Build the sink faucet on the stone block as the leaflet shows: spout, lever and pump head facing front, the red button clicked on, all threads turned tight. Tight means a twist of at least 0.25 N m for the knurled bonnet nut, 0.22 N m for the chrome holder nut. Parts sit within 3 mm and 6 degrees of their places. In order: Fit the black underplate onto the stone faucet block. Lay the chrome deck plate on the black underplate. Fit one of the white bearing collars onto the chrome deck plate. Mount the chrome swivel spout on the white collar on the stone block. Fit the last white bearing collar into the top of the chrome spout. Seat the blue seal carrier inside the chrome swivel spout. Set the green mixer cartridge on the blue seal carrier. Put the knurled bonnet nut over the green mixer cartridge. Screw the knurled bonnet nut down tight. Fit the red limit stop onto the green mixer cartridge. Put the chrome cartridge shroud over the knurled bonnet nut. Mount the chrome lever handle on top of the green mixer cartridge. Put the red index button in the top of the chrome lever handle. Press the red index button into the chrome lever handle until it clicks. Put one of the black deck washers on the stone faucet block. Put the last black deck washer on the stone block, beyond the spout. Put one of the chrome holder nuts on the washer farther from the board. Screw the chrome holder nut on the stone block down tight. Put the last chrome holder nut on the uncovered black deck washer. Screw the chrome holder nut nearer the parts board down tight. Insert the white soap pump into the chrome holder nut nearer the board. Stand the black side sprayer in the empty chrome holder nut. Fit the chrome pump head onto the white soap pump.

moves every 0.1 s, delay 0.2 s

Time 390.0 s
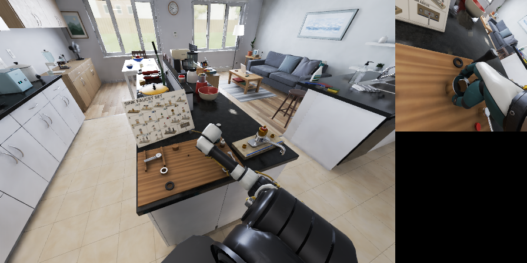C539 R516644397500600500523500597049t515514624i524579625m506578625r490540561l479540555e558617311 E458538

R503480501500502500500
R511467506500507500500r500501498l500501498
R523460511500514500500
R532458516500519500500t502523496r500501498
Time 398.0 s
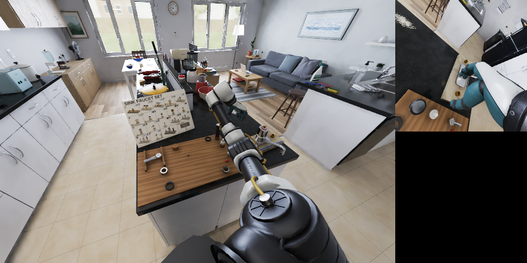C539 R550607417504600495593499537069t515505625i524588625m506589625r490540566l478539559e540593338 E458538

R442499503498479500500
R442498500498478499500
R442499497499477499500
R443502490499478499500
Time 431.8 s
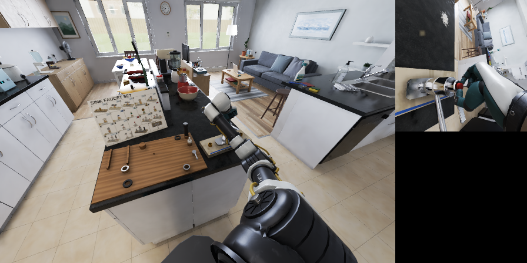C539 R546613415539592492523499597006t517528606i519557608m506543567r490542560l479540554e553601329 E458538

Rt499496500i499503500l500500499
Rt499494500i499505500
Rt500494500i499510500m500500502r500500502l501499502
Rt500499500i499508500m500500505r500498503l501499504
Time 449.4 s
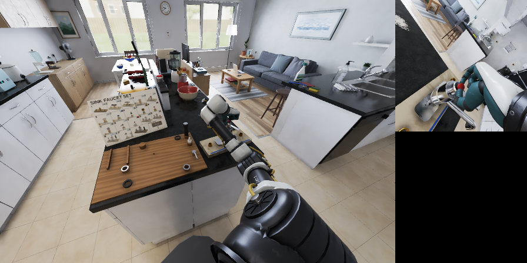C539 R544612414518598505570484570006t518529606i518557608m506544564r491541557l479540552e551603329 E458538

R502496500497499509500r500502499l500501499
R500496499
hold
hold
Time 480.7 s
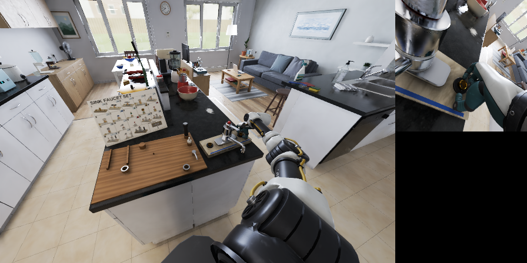C539 R572649428499600500463500593027t515518607i516575607m507545564r490542557l478541552e572587327 E458538

R499481497m500499507
R499480497t501500500m500500506r500500502l500500503
R499482497r500500502
R499489497l500500502
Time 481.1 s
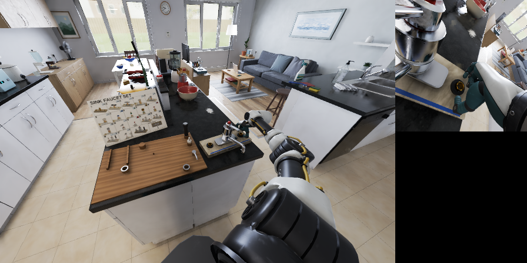C539 R572644428499600500463500593034t515513610i515580610m507543571r490541561l478540556e574585326 E458538

Rr499500502
Rr499500502
Rl501500501
hold
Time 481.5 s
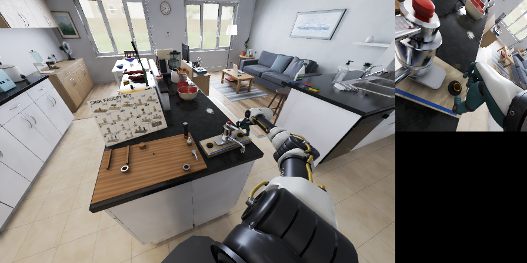C539 R572641428499600500463500593034t515513609i515581610m507544574r490541564l478540558e576582326 E458538

R499497497t500500501i500501502m499500501
Rt501496507i501506509m499501512r500499501
Rt501488513i502516513m498509532
Rt497480512i504522510m499538547l500499500
Rt497481507i507516505m500559538
Rt500487501m502545519l500499501
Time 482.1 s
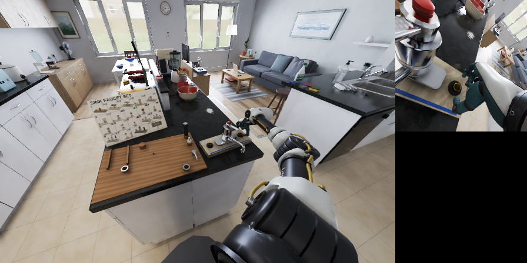C539 R572641428499600500463500593043t516508616i516589620m506544588r490541565l479540559e576582326 E458538

Ri504502501m502526502
Rt501497499m501511499
hold
Rt500499500
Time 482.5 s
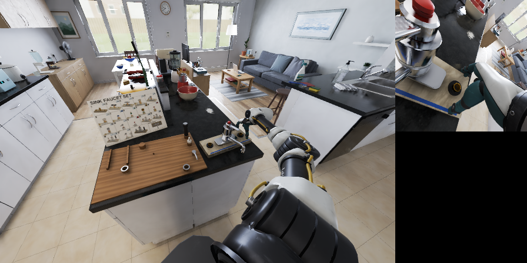C539 R572641428499600500463500593096t515489623i523605624m506599626r490540566l478539560e576582326 E458538

hold
Rm500501500
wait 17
R491487501500498500500t500517501i500488500m500488500
R483475504500497500500
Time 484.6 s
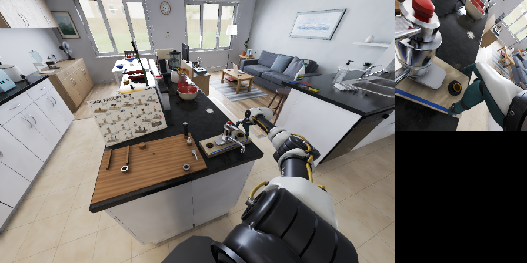C539 R572641428499600500463500593096t515488623i523604625m506606625r490540566l478539560e576582326 E458538

R474463508501496500500t500515501i500489500m500488500
R469457510500495499500t500513500i500489500m500488500
R465452512500494500500t500507500i500488500m500488500
R465451512500494500500t500506500i500495500m500489500
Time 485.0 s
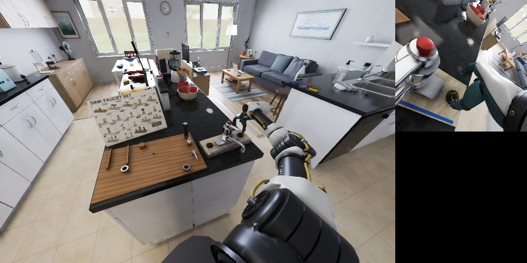C539 R564631431499600500459499591072t515505624i523591625m506593625r490540566l478539560e574581328 E458538

R464452511500493500500t500503500i500496500m500495500
R462454510500493500500m500499500
R457458508500492500500t500509499i500494499m500497499r500500499l501500498
R452463505500491500500t500502500i500499500m500498500r501500500l501500500
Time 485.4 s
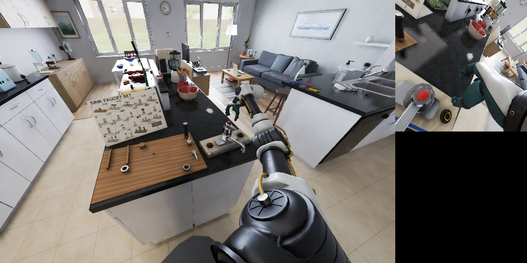C539 R551612436499600500451500587054t515512624i523582626m506582625r490540566l478539560e560580337 E458538

R447474498500489499500t500499500m500499500r500500501
R444486492501488499500r500500501
R443494485501487500500
R445497479500486501500
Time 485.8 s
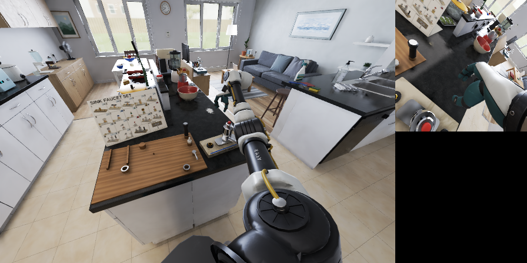C539 R531600438500600500439500579050t515515624i523580625m506580625r490540566l479539560e543575344 E458538

R449500472500486501500
R453503466500487500500
R459513462500488500500
R465522460499489501500
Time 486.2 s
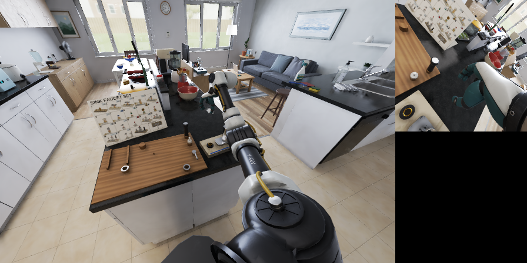C539 R509600430500600501425500566052t515513624i523580626m506580625r490540566l479539560e537582343 E458538

R472533460499491501500
R478539462499492501500
R483542463499493500500
R485542463500494500500
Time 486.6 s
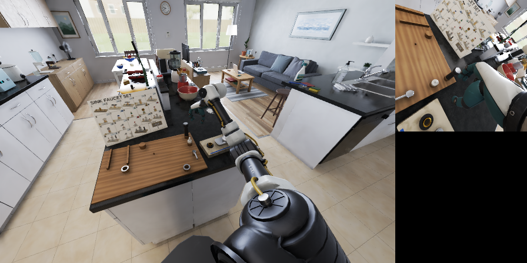C539 R496611415500600500416500555052t515513624i523580626m506580625r490540566l479539560e542594337 E458538

R484543463500494501500
R485540465500494501500
R488532472499495500500
R490522479500496500500
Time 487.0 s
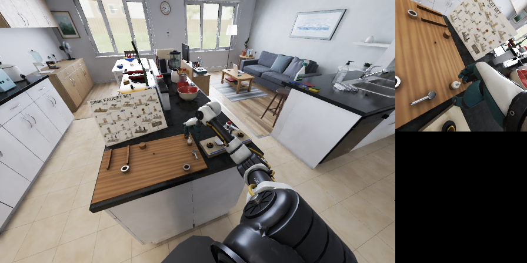C539 R489629400500600500412500547052t515513624i523580626m506580625r490540566l479539560e550605327 E458538

R483511485500495500500
R474504486500493500500
R461499484500490500500
R452498481500489500500
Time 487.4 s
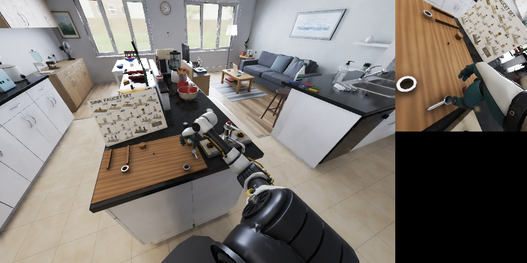C539 R483637393500600500409500541052t515513624i523580626m506580625r490540566l479539560e549612322 E458538

R447498478500487500500
R446498477500487500500
R447498478500487500500
R447498478500487500500
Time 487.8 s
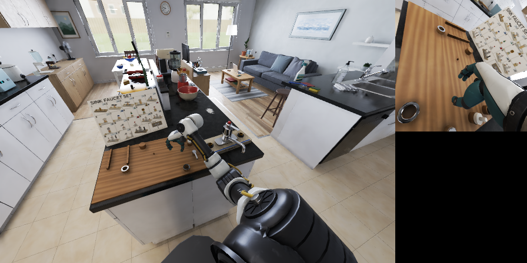C539 R464637385500600500403500525052t515513624i523580626m506580625r490540566l479539560e530618319 E458538

R446498477500486500500
R447498478501487500500
R447498478501487500500
R448498477500487500500
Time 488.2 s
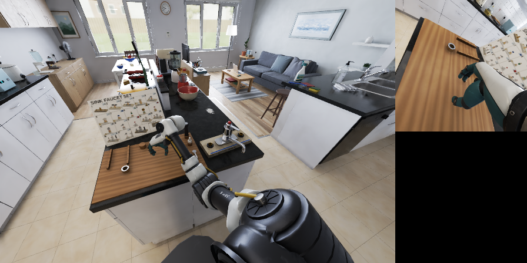C539 R442637377500600499400500506052t515513624i523580626m506580625r490540566l479539560e507618315 E458538

R447497477500486500500
R447497478501487500500
R448498478501488500500
R451498478500488500500
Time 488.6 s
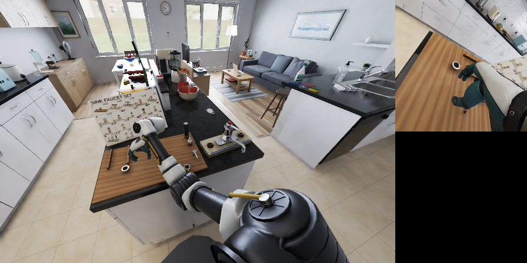C539 R421637368500600500401500487052t515513624i523580626m506580625r490540566l479539560e488612311 E458538

R461498483500490501500
R472498488501493501500
R486498493
hold
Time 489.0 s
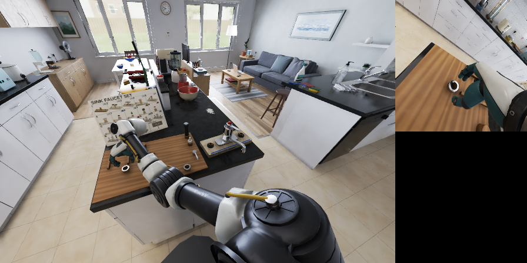C539 R403637361500600500404500472052t515513624i523580626m506580625r490540566l479539560e475601309 E458538

R501498498500500500500
hold
R500499499
hold
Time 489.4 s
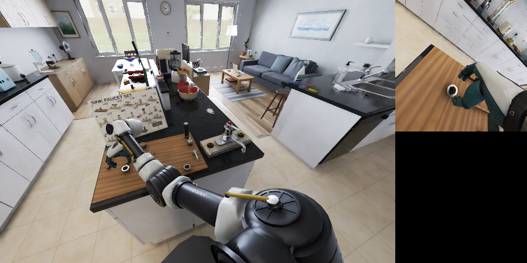C539 R401637360500600500404500471052t515513624i523580626m506580625r490540566l479539560e472599309 E458538

hold
R500508499
R501517499
R501522499
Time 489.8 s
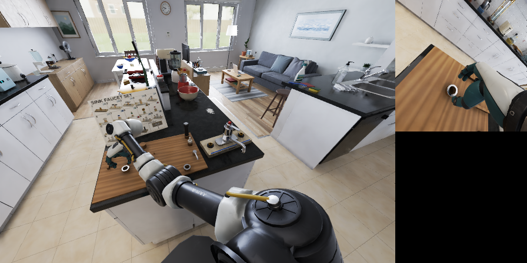C539 R401637360500600500404500471052t515513624i523580626m506580625r490540566l479539560e472599309 E458538

R500519499
R500516499
R500511499
R501505498
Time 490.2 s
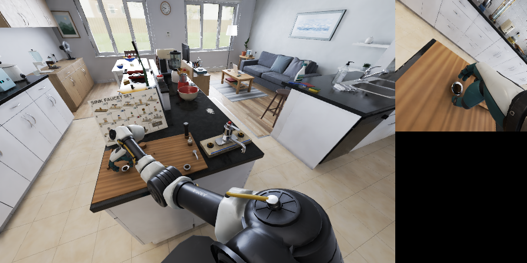C539 R401646360500600500404500471052t515513624i523580626m506580625r490540566l479539560e473600309 E458538

hold
hold
hold
R499498499
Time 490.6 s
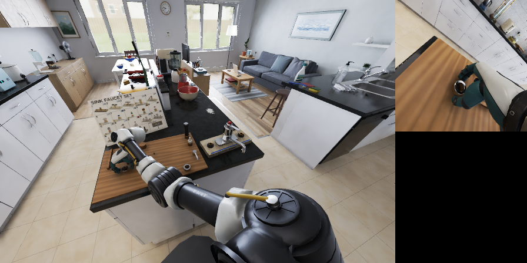C539 R401649360500600500404500471052t515513624i523580626m506580625r490540566l479539560e473600309 E458538

hold
hold
Rt500505500i500495500m500495500
hold
Rt500505500i500495500m500495500
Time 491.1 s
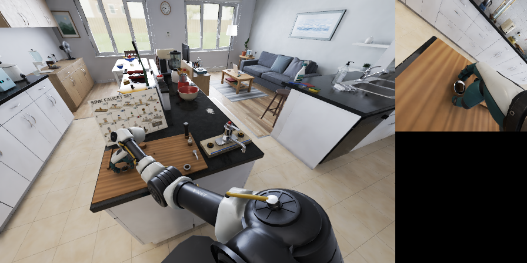C539 R401649360500600500404500471051t515513624i523580626m506580625r490540566l479539560e473600309 E458538

Rt500504500i500495500m500495500
Rt500504500i500495500m500495500
Ri500495500m500495500
Rt500504500i500494500m500495500
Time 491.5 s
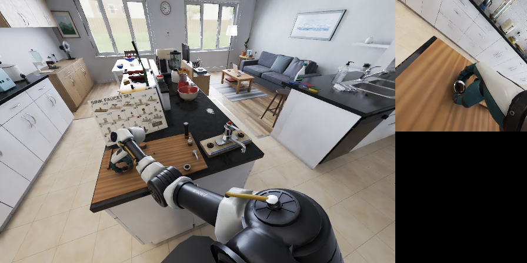C539 R401649360500600500404500471039t515519624i523573626m506573625r490540566l479539560e473600309 E458538

Rt500504500i500495500m500495500
Rt500501500i500499500m500499500
Rt501511497i500495498m500496498r500500499l500500499
Rt502522494i499490497m500492496r500500497l500500497
Rt502529491i499486496m499488495l501500497
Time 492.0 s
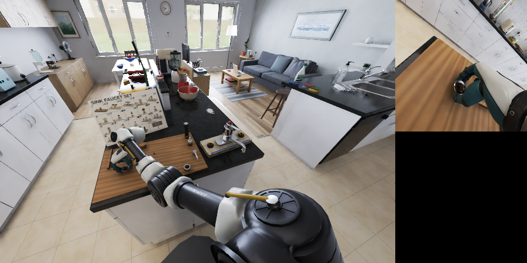C539 R401649360500600500404500471033t515521625i523569626m506569626r490540566l479539560e473600309 E458538

Rt502527492r500500497
Rt502527492i498486496m499486496r500500497l501501497
hold
Rr500500497
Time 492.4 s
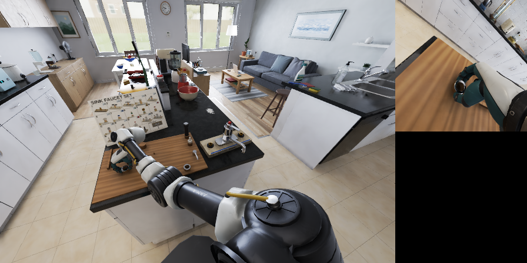C539 R401649360500600500404500471029t515524624i524568625m506569625r490540563l479539557e473600309 E458538

Ri498486496r500501497l500500498
Rt502520495i498490497m501491496l500500498
Rt502519495r500501497l500500498
R501498499l500501498
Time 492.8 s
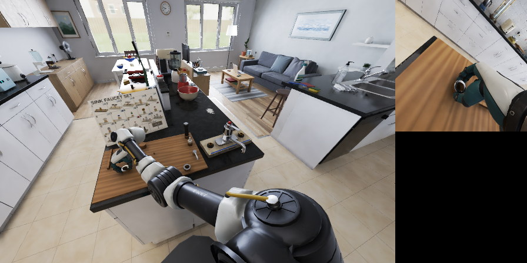C539 R401649360500600500404500471029t515523624i524568625m505568625r490540560l479540554e473600309 E458538

Ri499490498m500491497r500501498
R501498499
hold
Rt502520495i498489497r499501499l500501499
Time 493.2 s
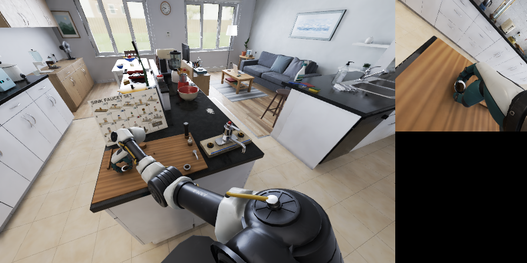C539 R401649361500600500404500471030t515523624i524568625m506568625r490541557l478541552e473600309 E458538

hold
hold
hold
hold
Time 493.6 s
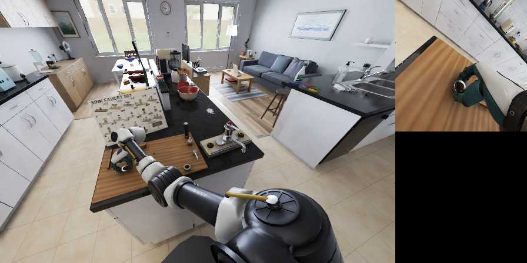C539 R401649361500600500404500471030t515523624i524568625m506568625r490542556l478542551e473600309 E458538

Rt502522494m500490496r500501500
hold
Rt502523494i498488497m500489496
hold
Rt502524493
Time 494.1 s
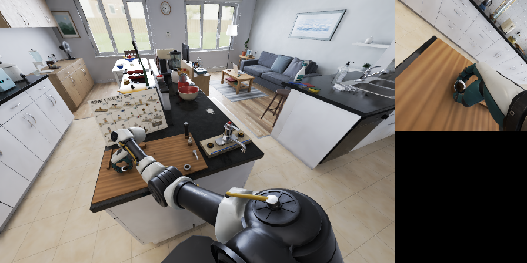C539 R401649361500600500404500471030t515523624i523568625m507568625r490543556l478542551e473600309 E458538

Rt502525493i499487496
Rm499488496
Rt503526492i498487496
hold
Rt503527492i498487496
hold
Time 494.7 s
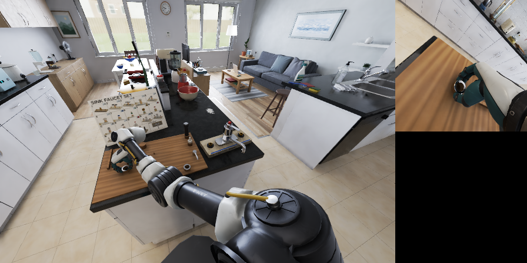C539 R401649361500600500404500471029t515523624i524567625m506568625r490543556l478542551e473600309 E458538

hold
R502486499500502500500
R505473501500506500500
R512461504500515500500
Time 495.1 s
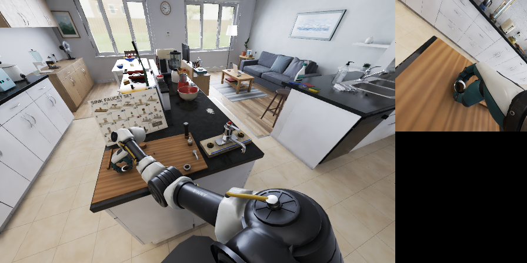C539 R401649361500600500404500471029t516523624i524568625m506568625r490543556l478542551e473600309 E458538

R520456506500524500500
R525453507500530500500
R525453508500531500500
R524454508500531500500
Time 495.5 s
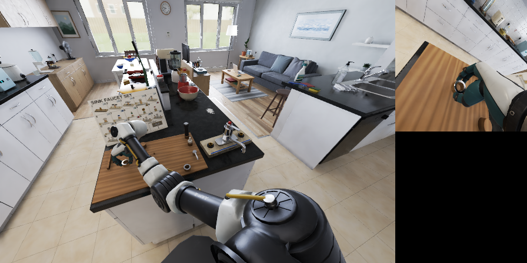C539 R406635362500600500401500490029t516523624i524568625m506568625r490543556l478542551e476605306 E458538

R523457508500529499500
R518464506500524499500t503528491i497486496m500487495
R513473504500518499500
R507485502
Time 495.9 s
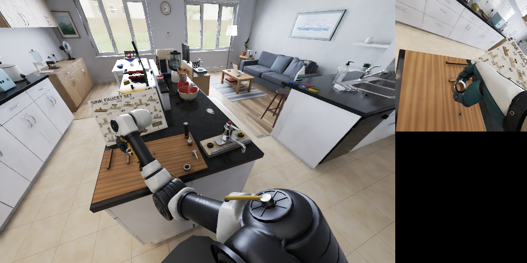C539 R416618366499600500405499532029t516523624i524568625m506568625r490543556l478542551e476609303 E458538

R502493500500503500500
hold
hold
R500498498
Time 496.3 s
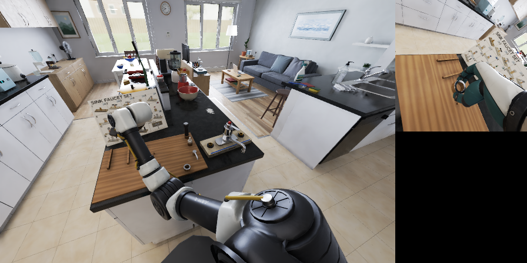C539 R419611368499600500412499547029t516523624i523568625m506568625r490543556l478542551e475607303 E458538

B499499500
B498497501
B497494503
B495491505
B493488506
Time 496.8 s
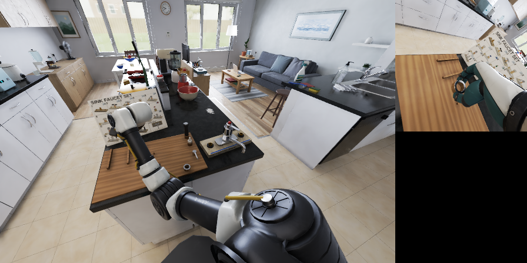C539 R420611368500600500412500547029t516523624i523568625m506568625r490543556l478542551e476607303 E458538

B492485507
B491482508
B489480510
Rt502527491 B487477511
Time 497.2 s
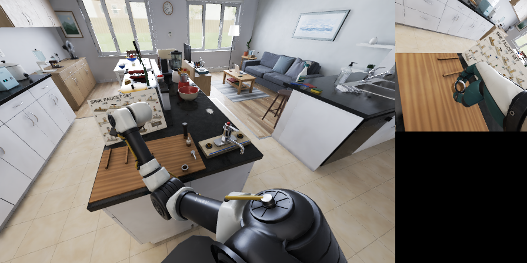C539 R420611368500600500412500547029t516523624i523568625m506568625r490543556l478542551e476608303 E458538

B486474513
B485472514
B483470514
B482467516
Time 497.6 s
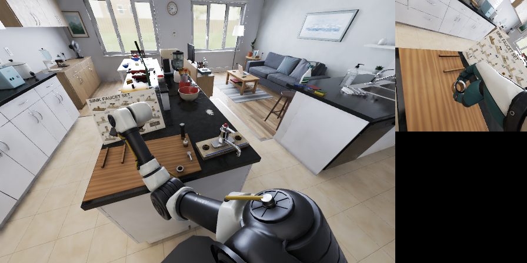C538 R420611368500600500412500547029t516523624i523568625m506568625r490543556l478542551e476608303 E458538

B481465517
B480463518
B479461519
B479459520
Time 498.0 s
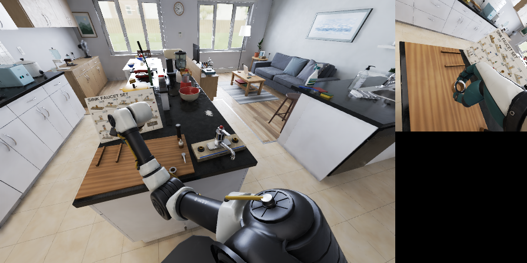C539 R420611368500600500412500547029t516523624i523568625m506568625r490543556l478542551e476608303 E458538

B478458520
B477457520
B477456521
B476456522
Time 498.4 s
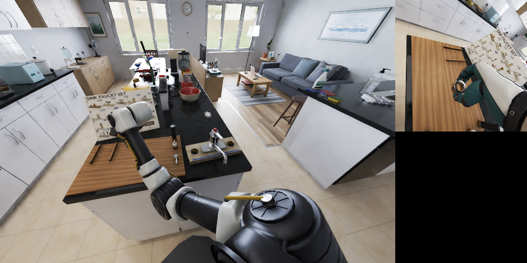C539 R420611368500600500412500547029t516523624i523568625m506568625r490543556l478542551e477607304 E458538

B475454522
B476454522
B476453523
Rt501527491 B475453523
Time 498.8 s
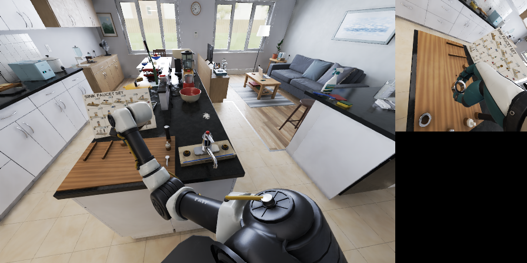C538 R419611368500600500412500547029t516523624i523568625m506568625r490543556l478542551e477607304 E458538

B475453522
B475454522
B476454522
B476455522
